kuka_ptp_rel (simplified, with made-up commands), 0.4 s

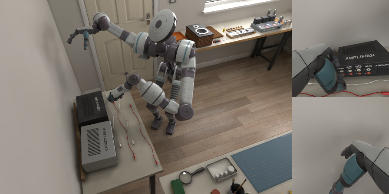R joints 85 108 -11 138 63 -100 129, 493 -536 553, 75 -12 -65, 0 -98 19, 119, tips 21 -14 152, 30 130 154, 6 130 155. L joints 92 17 -62 123 36 -85 63, 602 -210 189, 3 -32 -95, -88 44 -17, 15, tips 24 -33 134, 26 -82 135, 8 -55 93. Torso joints 346. Base. Camera 1464 499 1277, -64 -32 -70, -42 91 -4

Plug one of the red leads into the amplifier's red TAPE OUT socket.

R: PTP_REL {A1 -0.03, A2 -0.01, A3 0.08, A4 -0.01, A5 0.02, A6 -0.03, A7 -0.01}
L: PTP_REL {A1 -0.01, A2 -5.76, A3 -8.98, A4 -3.45, A5 -3.19, A6 -2.10, A7 -3.30}
L: GRIP(11.6)
L: SET_thumb({thumb_x 0.1, thumb_y -0.4, thumb_z -1.2})
L: SET_index({index_x 0.3, index_y 1.0, index_z -0.1})
L: SET_middle({middle_x 1.0, middle_y -0.5, middle_z -0.5})
